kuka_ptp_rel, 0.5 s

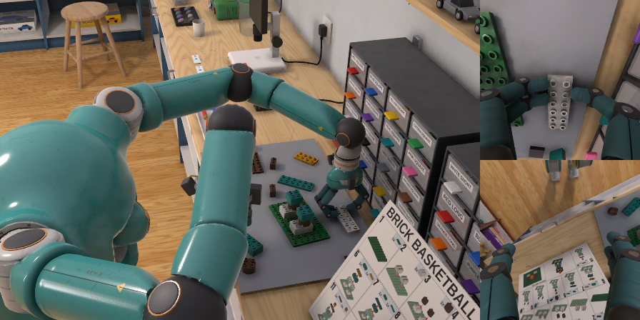R joints 124 63 -60 120 118 -101 6, 367 -102 277, 0 1 -100, 9 100 1, 126, tips 0 -75 146, 12 74 147, -12 74 147. L joints 93 67 -74 76 -89 79 51, 594 322 15, 1 0 -100, 94 34 1, 26, tips 0 22 129, 12 -21 130, -12 -21 130. Torso joints 402. Base. Camera 446 -827 955, -8 82 -57, 100 9 -1

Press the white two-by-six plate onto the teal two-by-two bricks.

L: PTP_REL {A1 4.96, A2 9.73, A3 3.81, A4 14.15, A5 4.43, A6 8.19, A7 8.63}
L: GRIP(10.6)
L: SET_thumb({thumb_x 0.0, thumb_y -3.3, thumb_z -1.2})
L: SET_index({index_x 0.0, index_y 3.4, index_z -0.7})
L: SET_middle({middle_x 0.0, middle_y 2.3, middle_z -0.5})
